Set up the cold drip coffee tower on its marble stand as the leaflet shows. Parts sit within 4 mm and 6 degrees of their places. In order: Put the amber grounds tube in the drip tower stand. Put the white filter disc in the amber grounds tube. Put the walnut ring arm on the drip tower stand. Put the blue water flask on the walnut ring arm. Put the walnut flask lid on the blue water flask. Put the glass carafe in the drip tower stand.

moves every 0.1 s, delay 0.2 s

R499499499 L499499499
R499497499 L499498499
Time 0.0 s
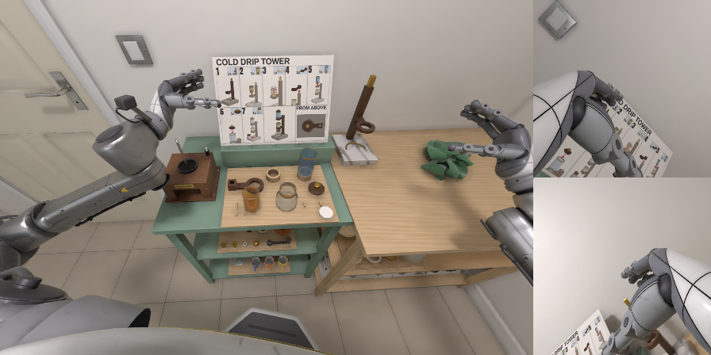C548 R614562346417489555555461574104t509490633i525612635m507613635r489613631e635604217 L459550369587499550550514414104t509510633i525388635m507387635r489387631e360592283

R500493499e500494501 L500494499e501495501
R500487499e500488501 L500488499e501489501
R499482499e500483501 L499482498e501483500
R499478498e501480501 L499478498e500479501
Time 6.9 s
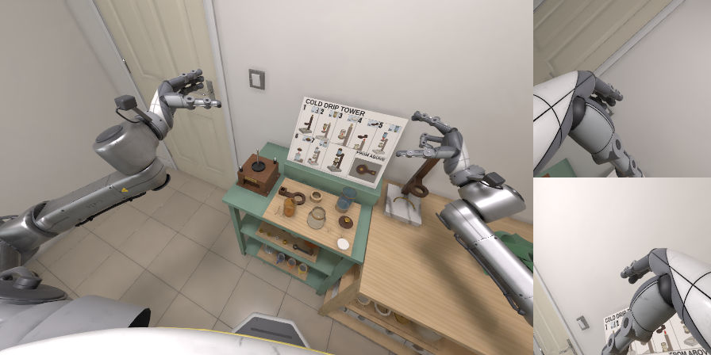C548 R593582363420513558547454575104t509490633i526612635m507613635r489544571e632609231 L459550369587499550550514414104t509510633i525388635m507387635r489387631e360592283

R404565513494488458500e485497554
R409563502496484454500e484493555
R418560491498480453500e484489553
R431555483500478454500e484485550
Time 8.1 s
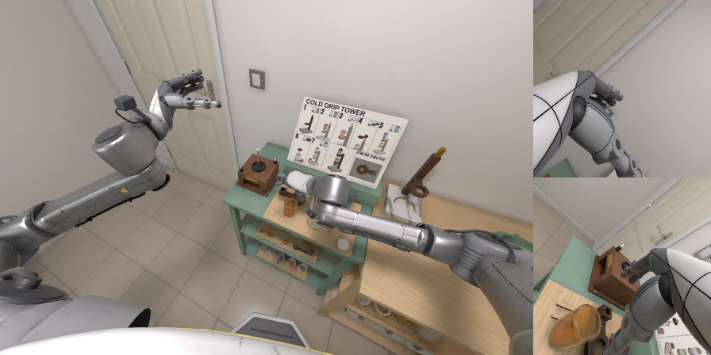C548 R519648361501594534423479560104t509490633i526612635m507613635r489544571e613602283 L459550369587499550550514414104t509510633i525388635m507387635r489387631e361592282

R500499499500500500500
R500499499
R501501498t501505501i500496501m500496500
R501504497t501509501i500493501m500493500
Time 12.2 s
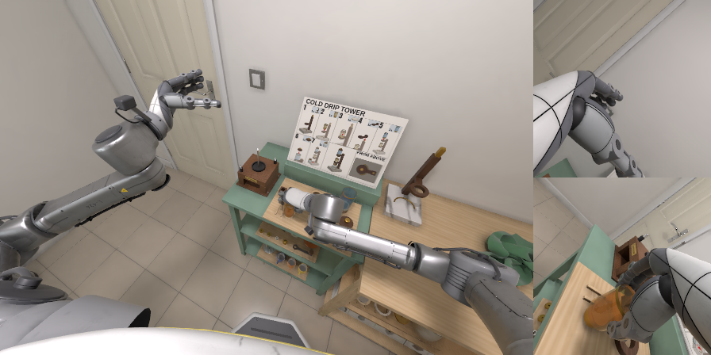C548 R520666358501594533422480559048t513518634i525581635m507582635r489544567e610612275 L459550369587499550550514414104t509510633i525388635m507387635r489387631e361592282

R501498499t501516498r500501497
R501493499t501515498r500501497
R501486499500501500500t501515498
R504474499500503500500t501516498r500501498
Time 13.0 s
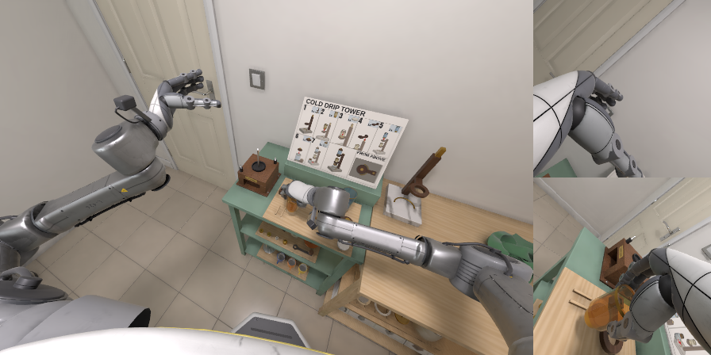C548 R525651358504594533426480565048t513518634i525581636m507582635r489546561e615606277 L459550369587499550550514414104t509510633i525388635m507387635r489387631e361592282

R538463501500508500500t501516498
R541467502500508500500t501516498
R544469503500508500500t501516497
R545472502500508500500t501516497
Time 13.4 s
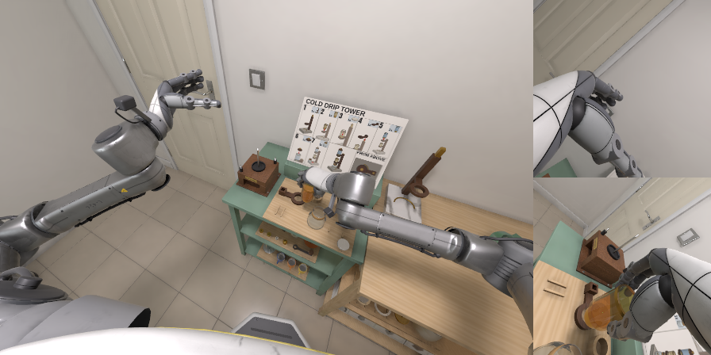C548 R540635359507594533434480573048t513518634i526581636m507582635r489546560e626595274 L459550369587499550550514414104t509510633i525388635m507387635r489387631e361592282

R546474502500508499500t501516497
R547477502500508499500t501515498e522470485
R548478502500508500500t501515498
R549480503500508500500t501516498
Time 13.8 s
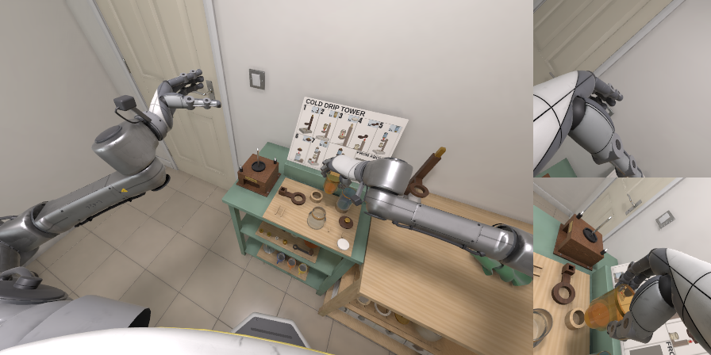C548 R560624360511594532443480580048t513518634i526581636m507582635r489546560e636583267 L459550369587499550550514414104t509510633i525388635m507387635r489387631e360592282

R549482502500508500500t501516498
R550483502500508499500t501516498
R550485503500508499500t501516498
R550487503500508500500t501516498
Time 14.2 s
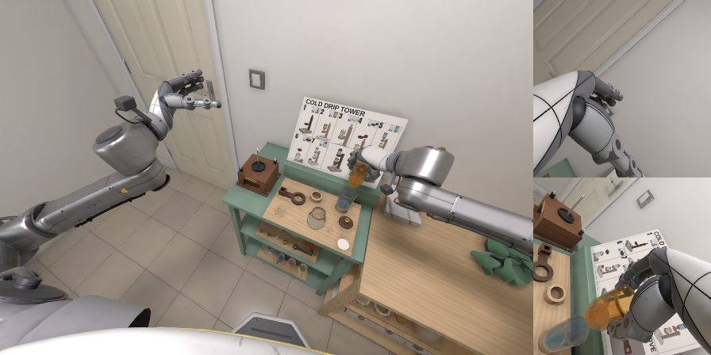C548 R579617362514594530452480585048t513518634i526581636m507582635r489546560e642575260 L459550369587499550550514414104t509510633i525388635m507387635r489387631e360592282

R551488503500508500500t501516498
R551490502500508499500t501516497
R551492502500508499500t501516497
R552495502500508500500t501516497e505484488
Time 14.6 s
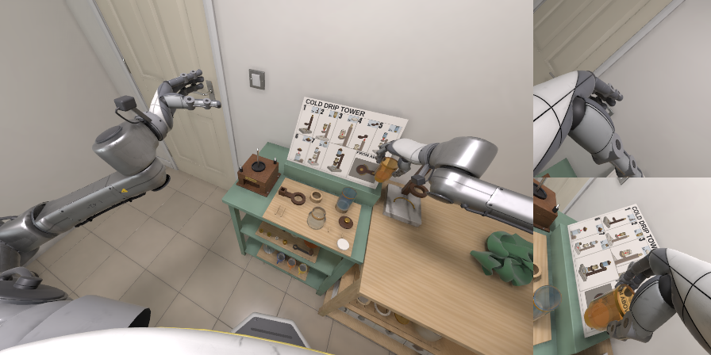C548 R604612363518594528464480591048t513518634i526581636m507582635r489546560e648563250 L459550369587499550550514414104t509510633i525388635m507387635r489387631e360592282

R552498503501508500500t501516498e504485490
R551501503501508499500t501516498e502493494
R550506502500508499500t501516498
R548513502500508500500t501516498
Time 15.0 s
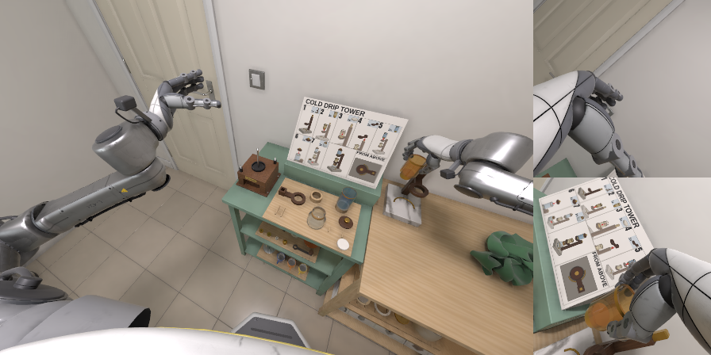C548 R627611365522594525475480595048t513518634i526581636m507582635r489546560e650557245 L459550369587499550550514414104t509510633i525388635m507387635r489387631e360592282

R544520502500508500500t501516497
R534528501500507499500t501516497
R522531500500506499500t501516497m500493499
R510526500501505499500t501516498
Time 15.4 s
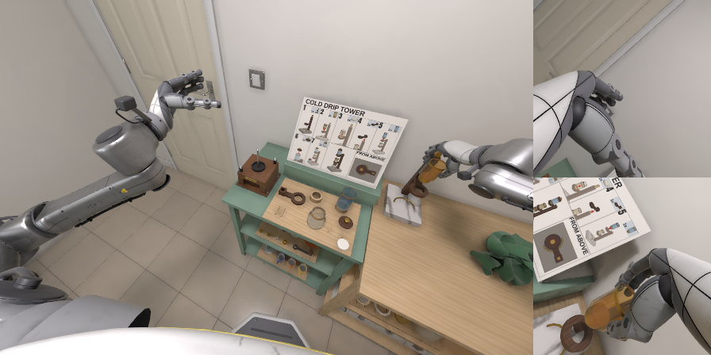C548 R646620366524595522486481597048t513518634i526581636m507582635r489546560e649561244 L459550369587499550550514414104t509510633i525388635m507387635r489387631e360592282

R502517500501503499500t501515498
R499508499t501515497m500492498
Rt501516497
Rt501516497
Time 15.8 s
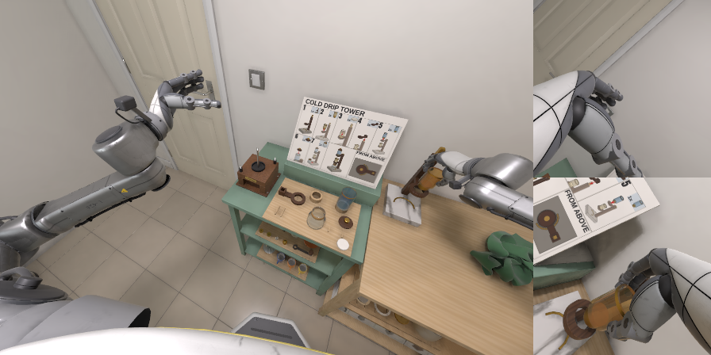C548 R649629366525594522490480598048t513518634i526581636m507583636r489546560e648568244 L459550369587499550550514414104t509510633i525388635m507387635r489387631e360592282

Rt501516498i498493499
Rt501515498
Rt501515498
R498498499t501516498
R497498499t501516498
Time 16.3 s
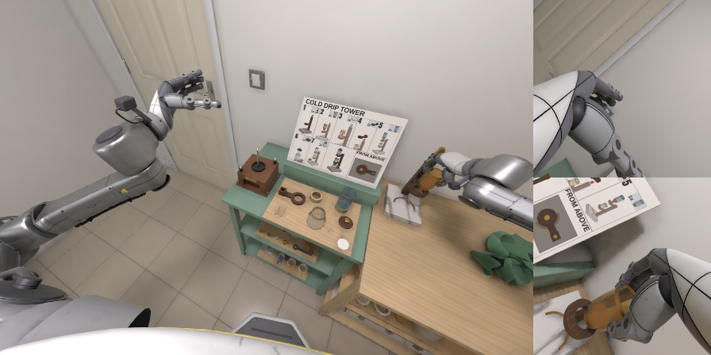C548 R649629366526594522490480598048t513518634i525581636m507582635r489546560e648568245 L459550369587499550550514414104t509510633i525388635m507387635r489387631e360592282

Rt501516498
Rt501516498
Rt501516498
Rt501516497
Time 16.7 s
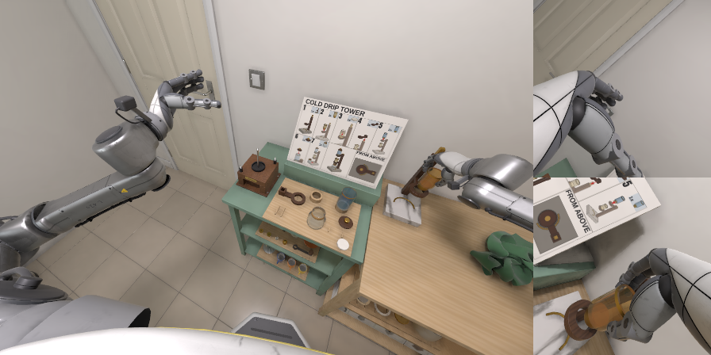C548 R649629366526594522490480598048t513518634i525581636m507582635r489546560e648568245 L459550369587499550550514414104t509510633i525388635m507387635r489387631e360592282

R499500499499500501500t501516497
R497502500499500502500t501516497
R497503501499500502500t501516498
R498503500t501516498
R499503499t501516498
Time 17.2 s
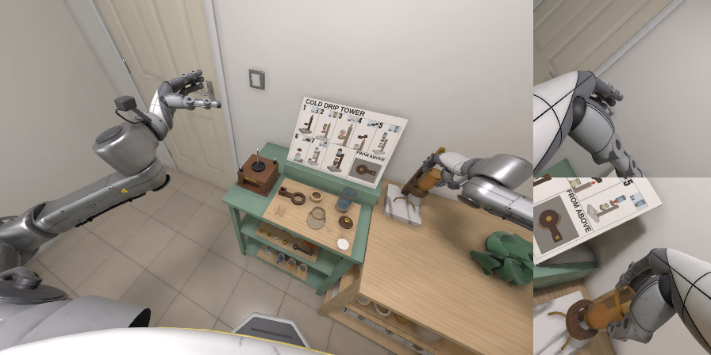C548 R648630367524595521490481598048t513518634i525581636m507582635r489546560e648568245 L459550369587499550550514414104t509510633i525388635m507387635r489387631e360592282

R499505498t501516498
R499508498t501516498
R499510499t501516497
R499511499t501516497
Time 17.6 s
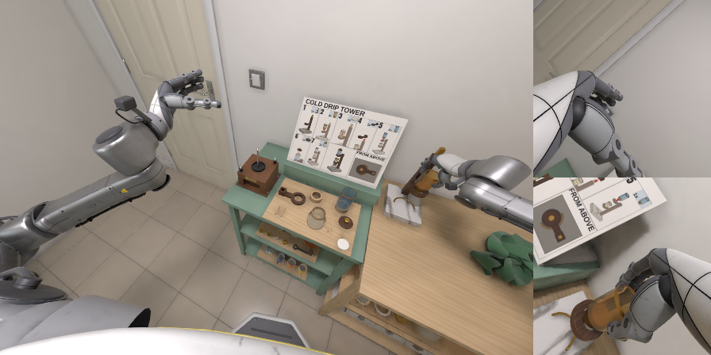C548 R648632367523595520490482598048t513518634i525581636m507582635r489546560e648570246 L459550369587499550550514414104t509510633i525388635m507387635r489387631e360592282

R500509499t501516497
R500505499t501516498i500493499
R499502499t501516498
Rt501516498
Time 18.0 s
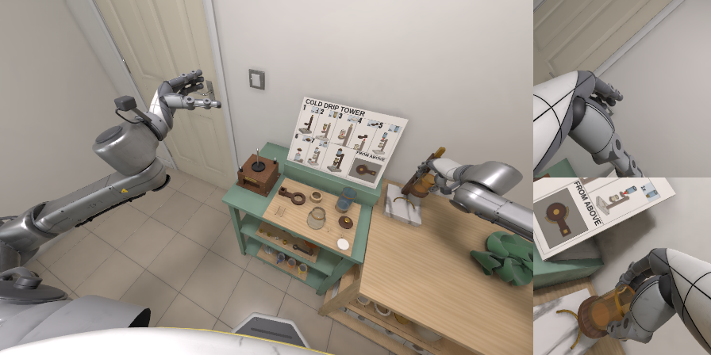C548 R648637367523595520490482598048t513518634i525581636m507582635r489546560e646573246 L459550369587499550550514414104t509510633i525388635m507387635r489387631e360592282

Rt501516498
Rt501516498
Rt501516498
Rt501516498
R499500499t500508499i499496499m500496499
Rt500500499i500499500m500499500
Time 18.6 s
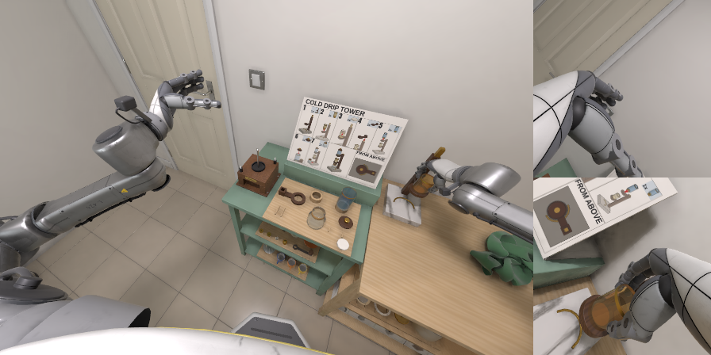C548 R648638367523595520490482598049t513517634i526581635m507583635r489546560e646574246 L459550369587499550550514414104t509510633i525388635m507387635r489387631e360592282

Rt500499500i500501500m500501500
hold
Rt500500501i500501500m500501500
Rt500499500i500502500m500501500
Rt499496500i500505500m500505500r500500501
Ri500506500m500505500r500498505
Rt500498500r500499506
Rm500501500r500499506
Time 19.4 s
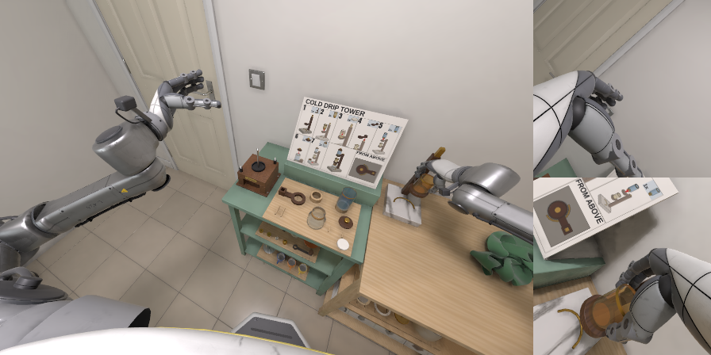C548 R648638367523595520490482598058t512513634i526587636m507588636r489546562e646574246 L459550369587499550550514414104t509510633i525388635m507387635r489387631e360592282

R500496499i499501500r500499506
R500492499t500501500
R499485499r500499503
R499477499
